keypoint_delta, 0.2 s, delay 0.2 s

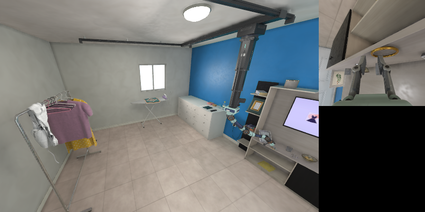R 1919 1339 1416, 63 73 -26, 39 0 92, 31. Base. Camera 1938, -1 36 93, 100 2 0

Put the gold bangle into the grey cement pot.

R500509500 B500500500
